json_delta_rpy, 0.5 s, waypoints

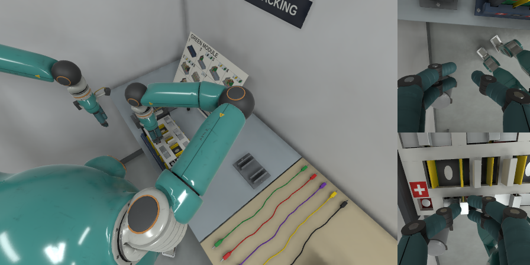R 359 -81 135, -1 0 -100, -72 -70 0, 7, tips 0 -12 145, 12 13 146, -12 12 146. L 368 122 187, 0 0 -100, -70 -71 0, 20, tips 0 19 146, 12 -18 147, -12 -18 146. Base. Camera 0 -336 770, 53 10 -84, 15 -99 -2

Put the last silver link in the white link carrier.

{"right": {"position": {"x": 0.6, "y": 1.3, "z": -8.5}, "rotation": {"roll": 0.1, "pitch": -0.7, "yaw": -0.2}, "grip": 0.00, "thumb": {"thumb_x": 0.0, "thumb_y": 7.4, "thumb_z": -3.0}, "index": {"index_x": 0.0, "index_y": -5.6, "index_z": -1.9}, "middle": {"middle_x": 0.0, "middle_y": -6.8, "middle_z": -2.3}}, "left": {"position": {"x": -0.1, "y": 0.0, "z": -0.1}, "grip": 0.15, "thumb": {"thumb_x": 0.0, "thumb_y": -0.1, "thumb_z": 0.1}, "index": {"index_x": 0.0, "index_y": 0.3, "index_z": -0.9}, "middle": {"middle_x": 0.0, "middle_y": -0.1, "middle_z": 0.0}}, "base": {"forward": 0.0, "left": 0.1, "turn_left": 0.0}}
